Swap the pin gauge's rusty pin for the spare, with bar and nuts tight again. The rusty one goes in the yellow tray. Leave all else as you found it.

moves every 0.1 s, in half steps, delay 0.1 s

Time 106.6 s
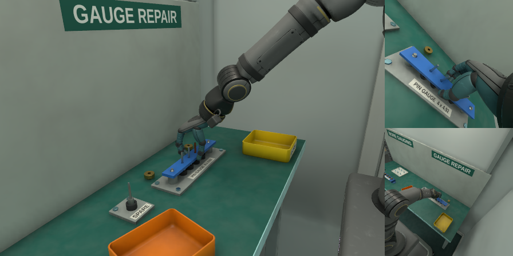C520 R497577405500600500414500551028t513519605i520559605m505559605e579483373

R500472500
R502472501
R501478503
hold
hold
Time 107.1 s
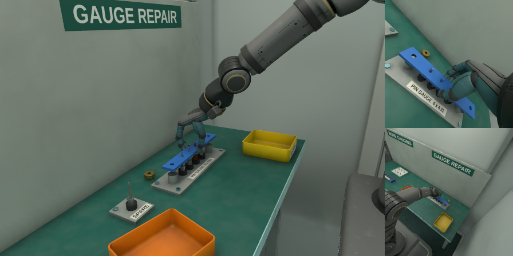C520 R497572406500600500414500551028t513519605i520559606m506559605e582482372

hold
R500500500
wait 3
R499476502
R498452504
R488436510
R471440516
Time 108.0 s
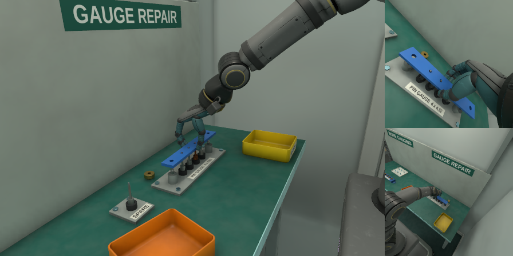C520 R497569406500600500414500551028t513519605i520559606m506559605e584481372

R440466532e475526543
R417498547500502500500e446546564
R425542544
R450572530
R477584513
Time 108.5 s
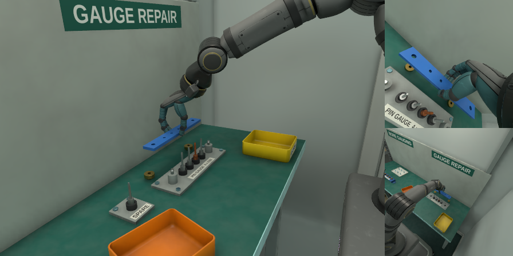C520 R486563412500600500414500551028t513519605i520559606m506559605e578487380

R493580505
R500564500
R500544500
R500522500
R502508501
